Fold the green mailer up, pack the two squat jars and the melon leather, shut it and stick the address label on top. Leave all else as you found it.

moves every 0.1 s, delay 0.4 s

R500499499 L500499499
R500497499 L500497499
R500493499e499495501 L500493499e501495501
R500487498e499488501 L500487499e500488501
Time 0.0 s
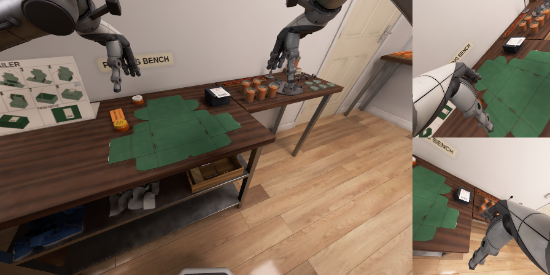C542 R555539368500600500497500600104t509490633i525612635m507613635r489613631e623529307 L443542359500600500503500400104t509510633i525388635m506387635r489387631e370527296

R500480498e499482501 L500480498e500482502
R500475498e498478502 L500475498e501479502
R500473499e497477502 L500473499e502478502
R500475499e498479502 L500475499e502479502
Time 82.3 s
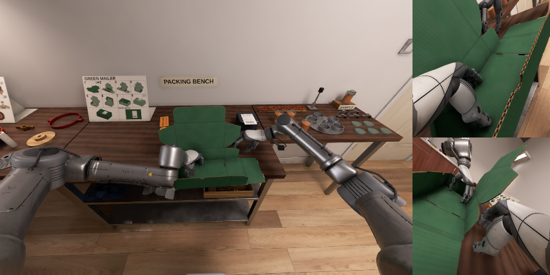C541 R544643388458590506411457513043t514521634i525580635m507580635r489580631e613604302 L486650359500600502453502412086t510501633i525399636m506398635r488397631e389584311

R497499488500498499500 Lt501491502r501500500
R495498476500496499500 Lt501490502
R497498470500497499500
R499499470499499499500
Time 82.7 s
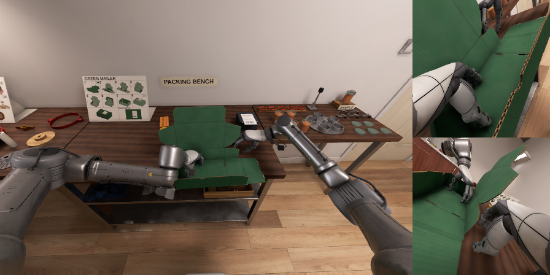C541 R544643388458590506411457513043t514521634i525580635m507580635r489580631e610609301 L486650359500600502453502412086t510501633i525399636m506398635r488397631e389584311

R495499471499501498500 Lr499500500
R489499473500502498500
R482499476500504499500
R477499480499507499500
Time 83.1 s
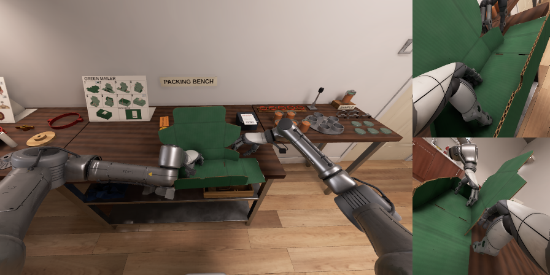C541 R543642380459591505410459510043t514521634i525580635m507580635r489580631e614610296 L486650359500600501453501412086t510501634i525399636m506398635r489398631e389584311

R473500485499511499500
R472500490500514499500 Lt502490500
R473500493500516499500
R475499497500518499500
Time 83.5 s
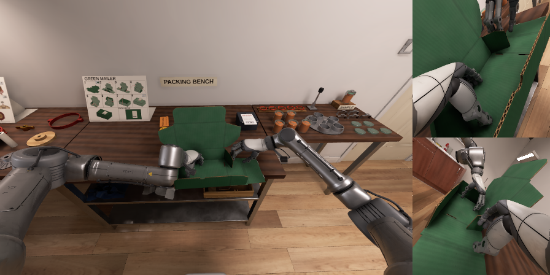C541 R539642369462592506409461513043t514521634i525580635m507580635r489580631e619613287 L486650359500600501453501412086t510500634i525399636m506398635r489398631e389584311

R477499500500519499500
R479500502500518499500m500501501
R480500506500518499500r499502500 Lt502489501m501498502
R481500508499517498500
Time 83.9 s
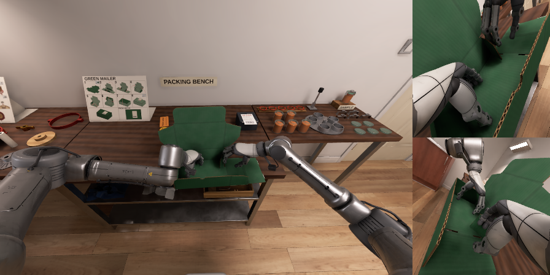C541 R528642364465593512412463531042t514521634i525580635m506579635r489580631e618618282 L486650359500600502453501412086t510500634i525399636m507398635r489398632e389584311

R488500506500511499500r499503500
R497501502500503499500r500503500
R509501498501492500500r500503500
R517501495501484501500
